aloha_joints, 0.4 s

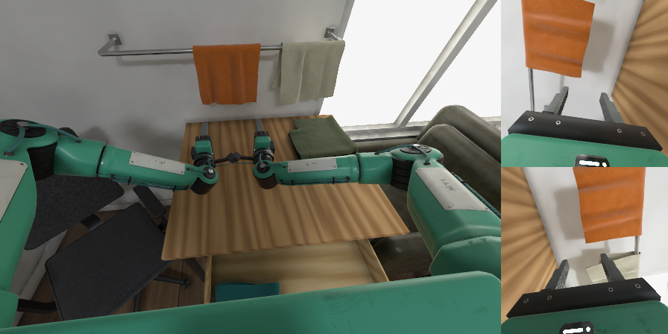R joints 69 30 -100 102 -30 -78 17, 711 -94 985, 100 0 5, -5 -1 100, 63. L joints 87 24 -124 103 -18 -85 33, 709 95 983, 100 -1 4, 4 0 -100, 62. Torso joints 653. Base. Head -6 49. Camera 134 -8 1441, 65 -7 -75, -10 -99 0
[1.517, 0.424, -2.158, 1.794, -0.319, -1.488, 0.584, 0.57, 1.199, 0.530, -1.742, 1.786, -0.523, -1.361, 0.296, 0.57, 0.653, 0.000, 0.000, 0.000, -0.101, 0.850]

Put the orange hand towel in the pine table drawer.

[1.473, 0.342, -2.180, 1.528, -0.514, -1.491, 0.714, 0.59, 1.193, 0.441, -1.755, 1.518, -0.778, -1.316, 0.475, 0.60, 0.652, 0.000, 0.000, 0.000, -0.101, 0.850]
